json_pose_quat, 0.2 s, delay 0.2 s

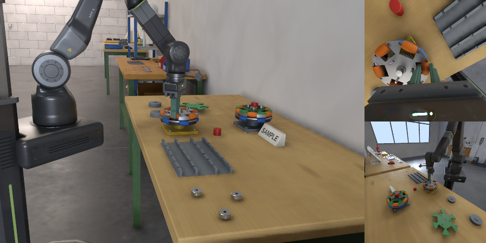R 362 -291 81, 0 0 -100, -94 -34 0, 21. Base. Camera -584 -1010 388, 78 56 -27, 59 -80 3
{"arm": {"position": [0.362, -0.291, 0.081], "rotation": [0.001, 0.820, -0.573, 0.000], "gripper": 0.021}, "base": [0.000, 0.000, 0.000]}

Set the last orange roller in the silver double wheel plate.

{"arm": {"position": [0.362, -0.291, 0.077], "rotation": [0.000, 0.820, -0.573, -0.001], "gripper": 0.036}, "base": [0.000, 0.000, -0.001]}
